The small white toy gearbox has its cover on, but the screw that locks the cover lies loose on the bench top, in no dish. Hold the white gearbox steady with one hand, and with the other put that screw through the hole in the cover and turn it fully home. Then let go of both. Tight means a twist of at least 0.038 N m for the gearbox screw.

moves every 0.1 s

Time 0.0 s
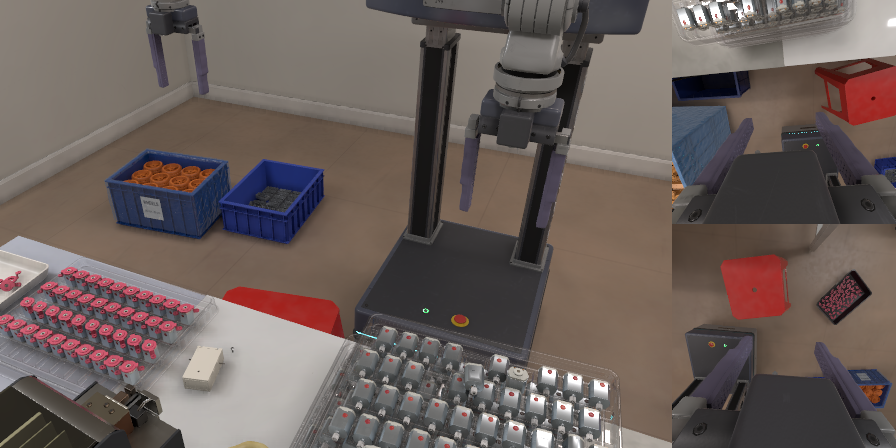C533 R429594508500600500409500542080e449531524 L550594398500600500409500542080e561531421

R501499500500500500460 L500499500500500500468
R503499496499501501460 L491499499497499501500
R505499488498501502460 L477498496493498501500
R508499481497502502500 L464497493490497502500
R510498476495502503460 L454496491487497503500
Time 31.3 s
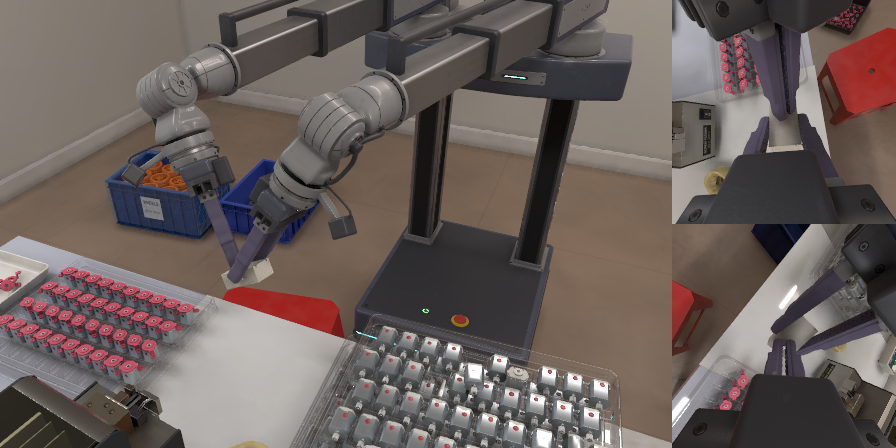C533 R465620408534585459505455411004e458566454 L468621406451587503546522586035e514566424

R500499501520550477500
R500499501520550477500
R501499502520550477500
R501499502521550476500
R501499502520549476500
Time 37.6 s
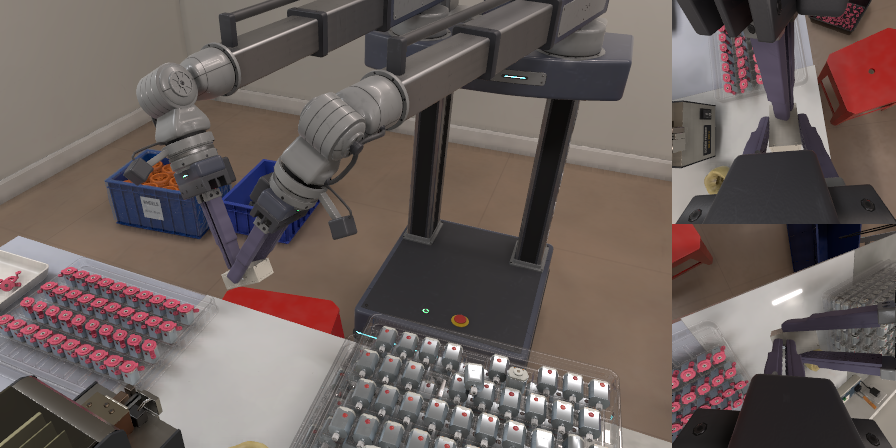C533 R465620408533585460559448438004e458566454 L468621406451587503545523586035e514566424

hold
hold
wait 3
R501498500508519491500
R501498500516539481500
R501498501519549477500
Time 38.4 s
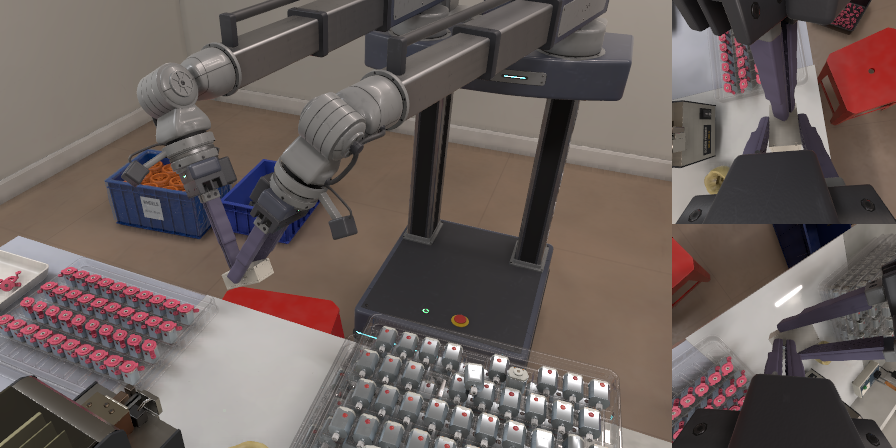C533 R465620407534585460533449421003e458566454 L468621406451587503546523586035e514566423

R500499501520550477500
R501499501520551477500
R500499501520550477500
R501499502520550476500
R501499502520549476500
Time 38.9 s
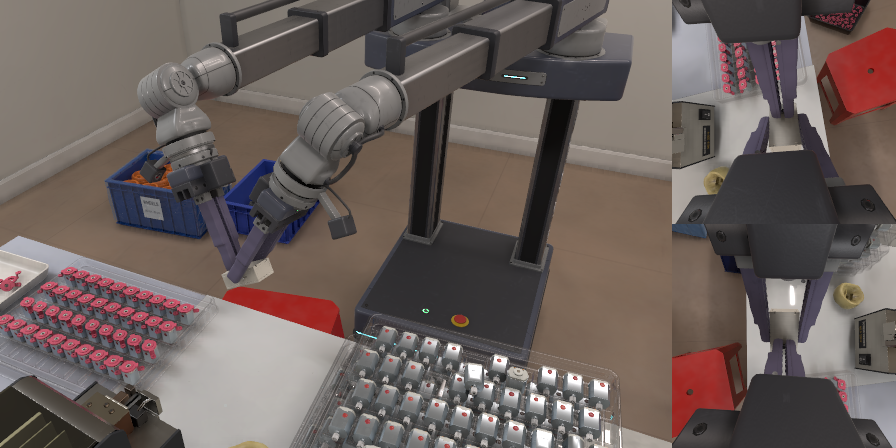C533 R465620407533585459440486421003e458566454 L468621406451587504546522586035e514566424

R501499502520549477500
R501499502520549477500
R501499502520550476500
R502499502520550476500
R502499502520550476500
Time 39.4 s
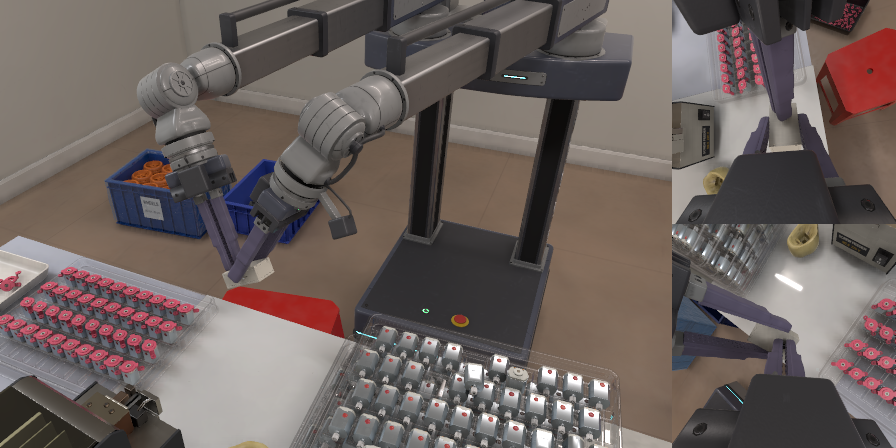C533 R465620407533585459407536500003e458566454 L468621406451587504546522586035e514566424

R502499502520549476500
R502499502520550476500
R503498502520550476500
R503498502520550476500
R503498502520550475500
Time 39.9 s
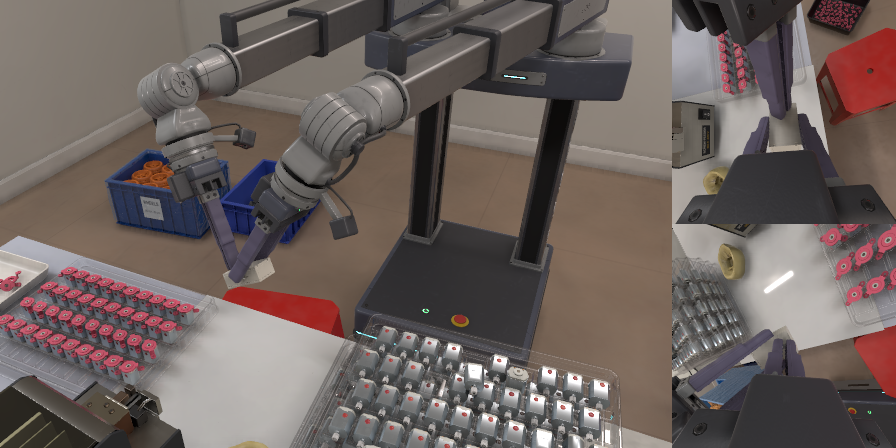C533 R465620407532586460465550579003e458566454 L468621406451587504546522586035e515566423

R503498502519549476500
R503498502519550476500
R503498501519550476500
R503498501519549476500
R503498501519550476500
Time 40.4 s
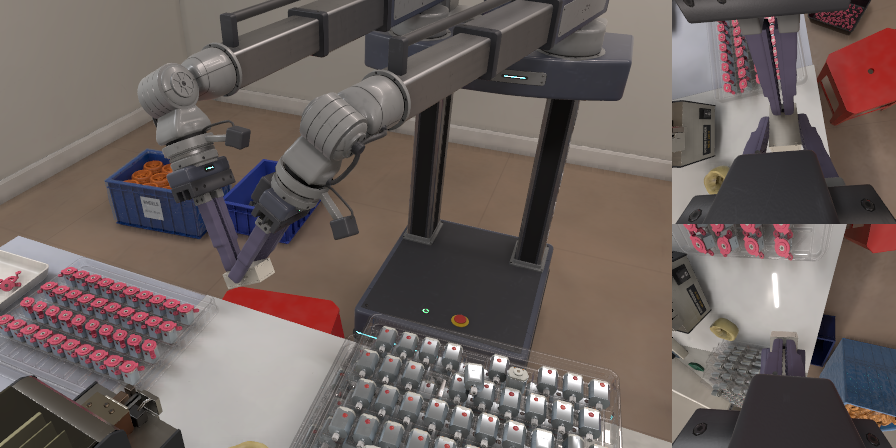C533 R465620407532586460558515580003e458566454 L468621406450587503546523586035e515566423

R503497501519550475500
R503497501519550476500
R502498500519550476510
R502498500519550476509
R502498501518547478500
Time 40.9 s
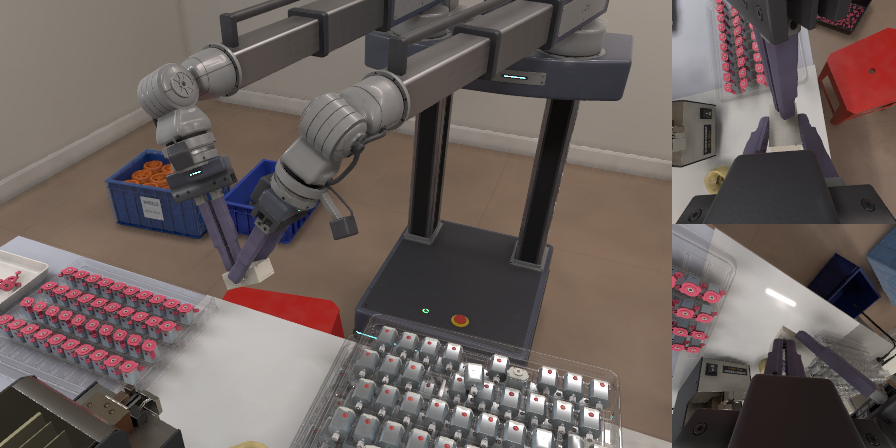C533 R465620407533586460594465502003e458566454 L468621405450587503545523586035e515566423

R502498501511531485500
R500498501505513494500
hold
hold
hold
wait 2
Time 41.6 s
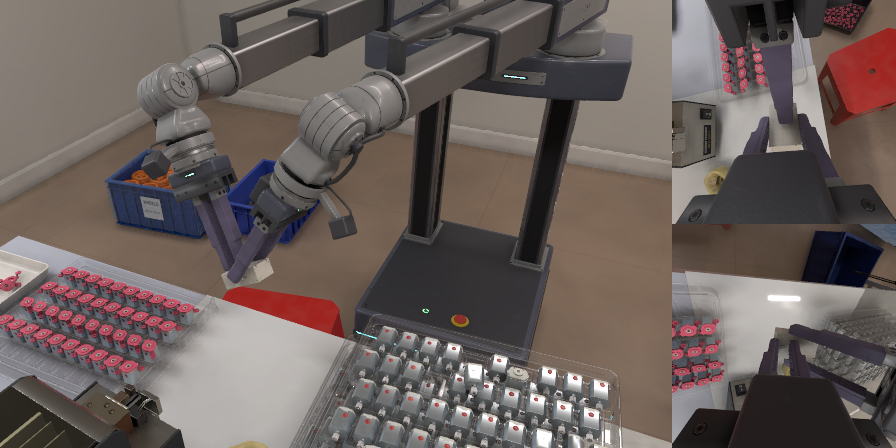C533 R465620408533586460585454473012e458566454 L468621406451587503545523586035e514566424

hold
R501498501492480510500
R501498501484460519500
R501498501481450523500
R501498500481450523500
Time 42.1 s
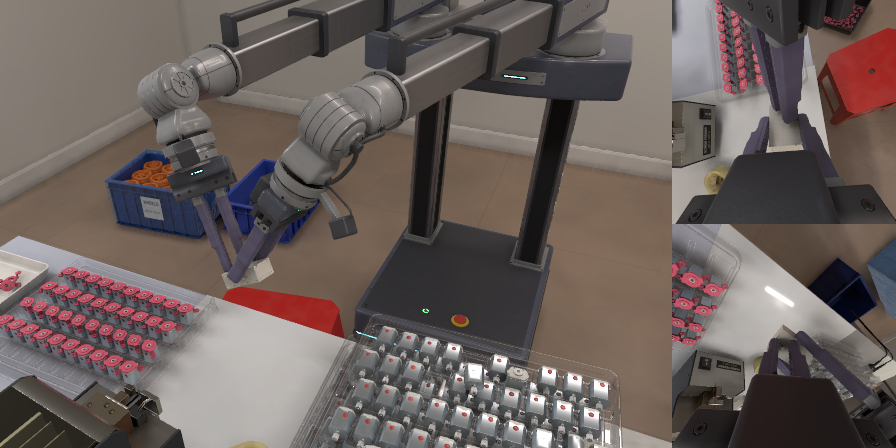C533 R465620407533585460593477529012e458566454 L468621406451587503545523586035e514566424

R501498501480450523500
R501498502480450524500
R501499502480449524500
R501499501481449524500
R501499501481449524500
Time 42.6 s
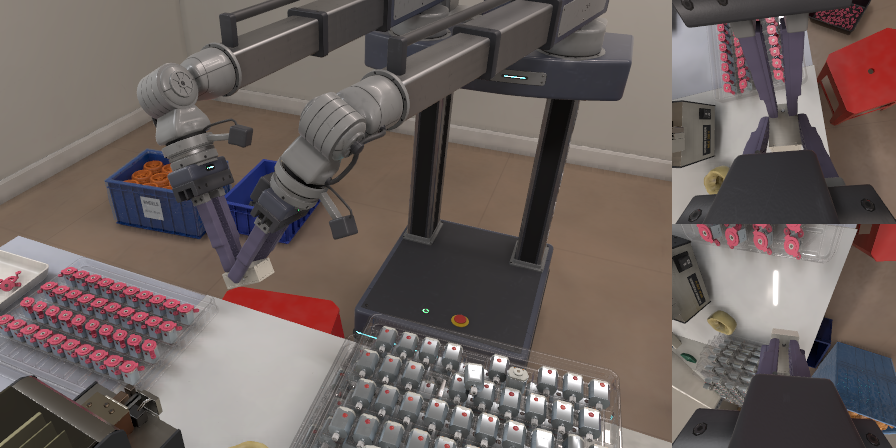C533 R465620407533585460533529590012e458566454 L468621406451587503546523586035e514566424

R502499502481450523500
R501498501481450523500
R501498501480449524500
R501498501480450524500
R501498501480450523500
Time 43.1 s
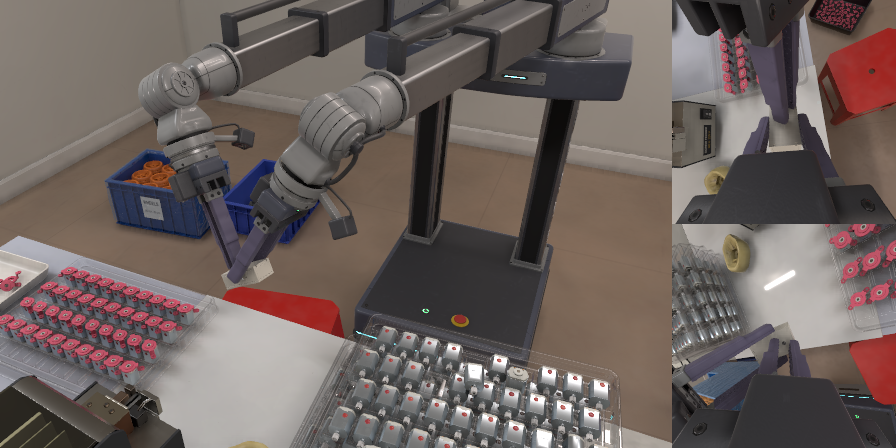C533 R466620408533585460440552561012e458566454 L468621406450587503545523586035e514566423

R500498500481450523500
R500499500481450524500
R501499501480450524500
R501498501480450524500
R500498501481450523500
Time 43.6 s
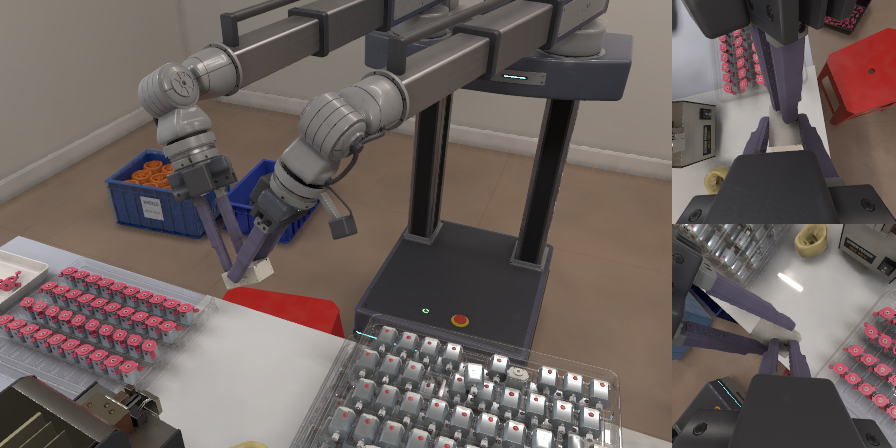C533 R465620407533585460407523472012e458566454 L468621406451587503546523586035e514566424

R500499501481449524500
R501499502481450524500
R502499502480449524500
R502498501481450523500
R501499501481450523500
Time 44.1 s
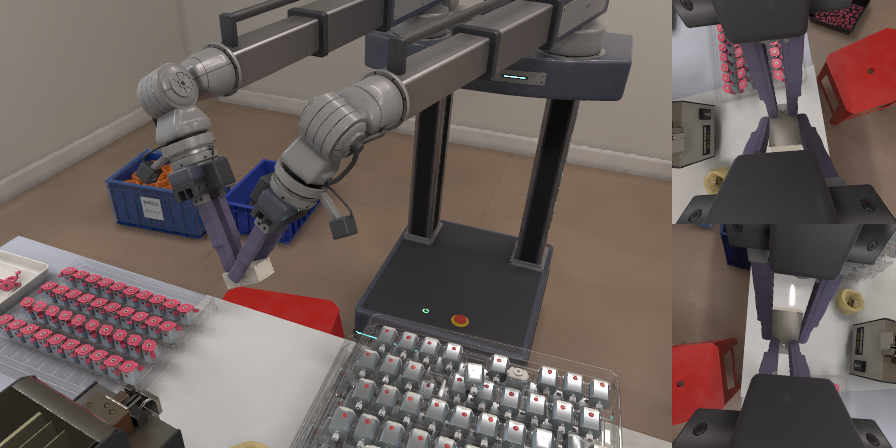C533 R465620407533585460465471411012e458566454 L468621406451587504546522586035e514566424

R501499502481450524500
R501498501480450524488
R501498501480450523500
R501498500482453522500
R500498501488469514500
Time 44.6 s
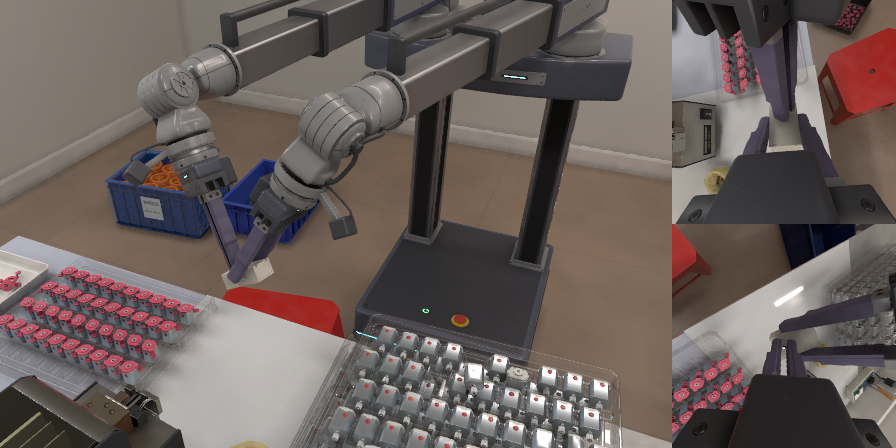C533 R465620407533585460555448434005e458566454 L468621405451587503545523586035e514566423

R501498501495487506500
hold
hold
hold
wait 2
R500498500508520491500
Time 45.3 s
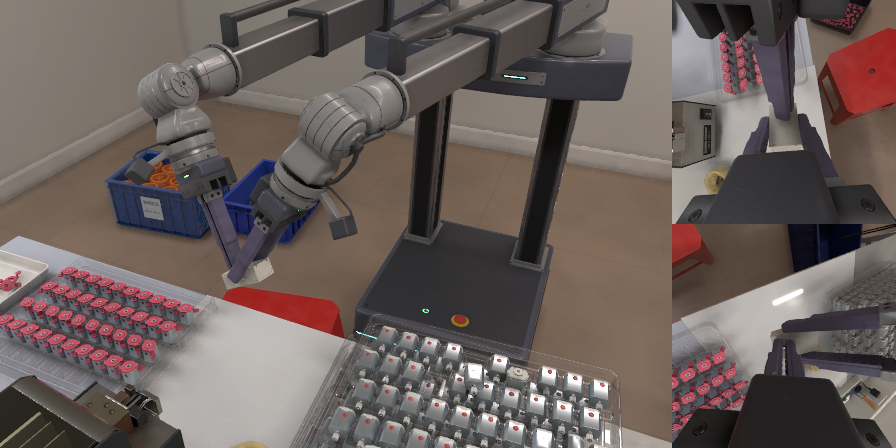C533 R466620408533585460557448436003e458566454 L468621406450587503545523586035e514566423

R500498500515540482500
R500498501519550477500
R501498501520550477500
R501499501520550477500
R500499501520550477500
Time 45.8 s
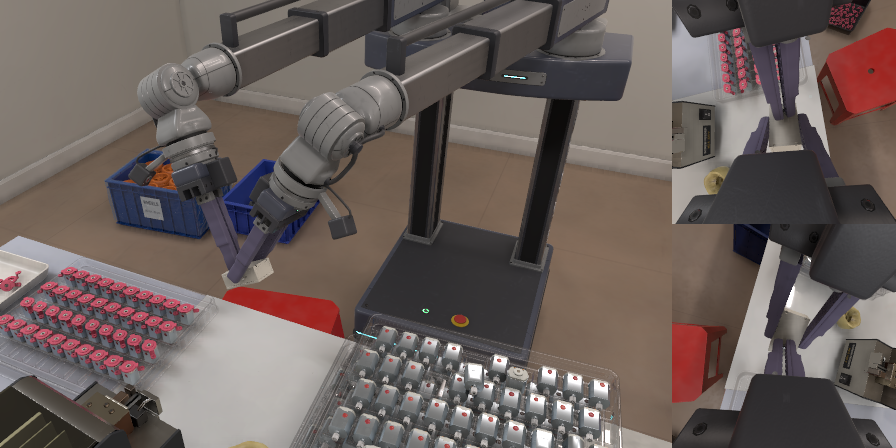C533 R466620407533585460466471410003e458566454 L468621406451587503546522586035e514566424

R500499502520550477500
R500499502520550477500
R501499502520550477500
R501499502520550477500
R501499502520549477500
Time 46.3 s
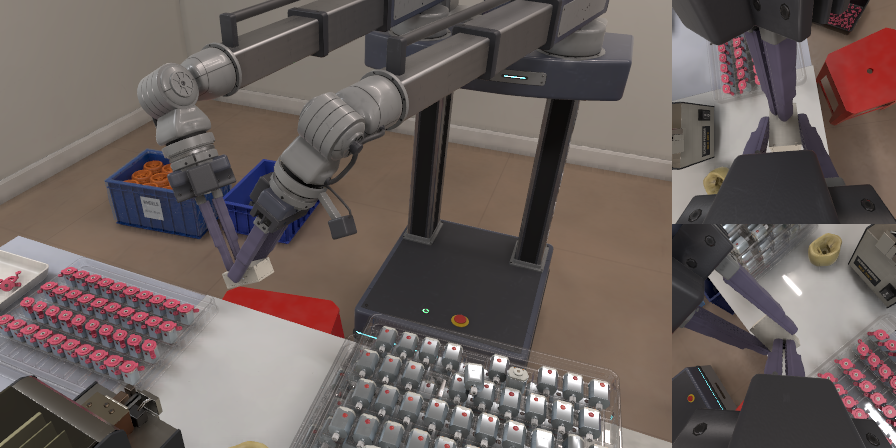C533 R465620407533585459407522471003e458566454 L468621406451587504546522586035e514566424

R502499502520549477500
R502499503520550476500
R502499503520551476500
R502499502520550476500
R503499502520550476500
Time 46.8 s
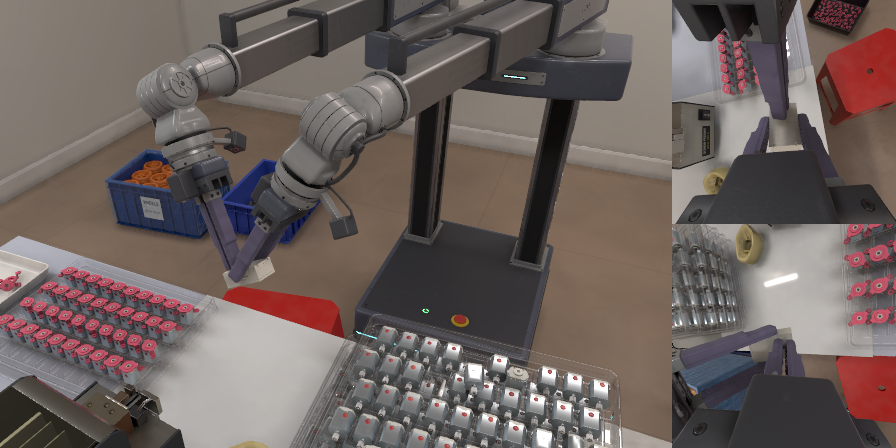C533 R465620407533585460439552561004e458566454 L468621406451587504546522586035e515566423

R503499502520550476500
R503498502520550476500
R503498502520550476500
R503498502519550476500
R503498502519550476500
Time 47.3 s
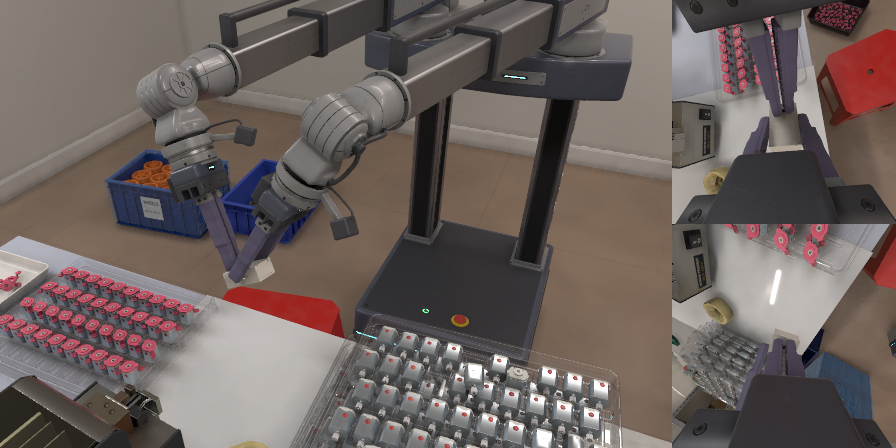C533 R465620407533586460532530590004e458566454 L468621406450587504546522586035e515566423

R503498501519550476500
R503498501519550476500
R503498501519550476500
R503498501519550476500
R503498500519550476510
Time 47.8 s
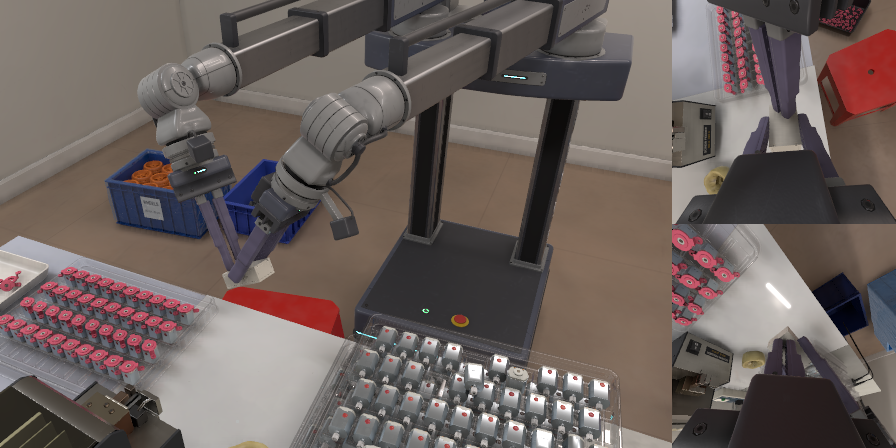C533 R465620408533586460593478530004e458566454 L468621405450587504545522586035e515566423

R502498500519550476508
R502498500518547478500
R501498501512530486500
R500498501505512494500
hold
